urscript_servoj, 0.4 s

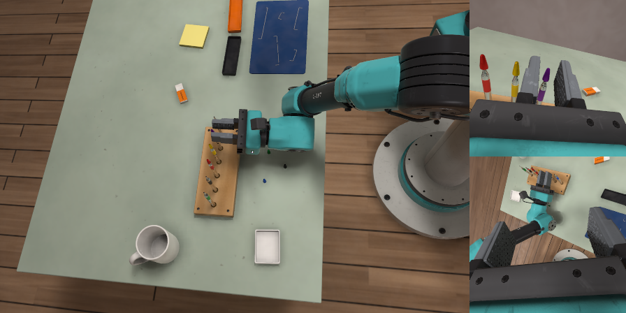R joints -18 5 106 -16 30 -161, 588 -209 1261, 64 32 -70, 16 -94 -30, 94. L joints -21 65 93 1 -70 163, 800 -49 937, 94 -30 15, -31 -95 5, 22. Camera 731 385 1783, 5 -39 -92, -96 25 -15
servoj([-0.3164, 0.0904, 1.8575, -0.2735, 0.5284, -2.8095]) # right
rq_move(0) # right
servoj([-0.3649, 1.1283, 1.6191, 0.0237, -1.2172, 2.8484]) # left
rq_move(196) # left

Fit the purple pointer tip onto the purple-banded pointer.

servoj([-0.3904, 1.0116, 1.8055, 0.0495, -1.2870, 2.8417]) # left
rq_move(122) # left
